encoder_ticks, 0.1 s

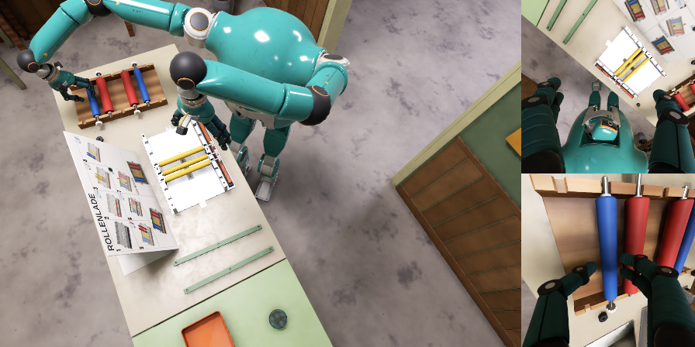R joints 84 98 -106 63 -52 87 16, 312 -624 60, -27 26 -93, -67 64 37, 32, tips 0 -25 145, 12 24 146, -12 24 147. L joints 130 33 -67 65 -65 112 -21, 439 -18 399, 0 0 -100, 0 -100 0, 126, tips 0 75 145, 12 -74 147, -12 -74 147. Torso joints 468. Base. Camera 809 260 1147, -40 -11 -91, -39 92 7
3007,3161,842,2766,1456,3033,2236,32,0,-25,145,12,24,146,-12,24,147,3531,2418,1283,2791,1305,3322,1809,126,0,75,145,12,-74,147,-12,-74,147,468,0,0,2048

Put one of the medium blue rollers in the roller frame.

2985,3162,839,2791,1463,2998,2240,32,0,-25,145,12,24,146,-12,24,146,3531,2418,1283,2792,1305,3322,1809,126,0,75,145,12,-74,147,-12,-74,147,468,0,0,2048
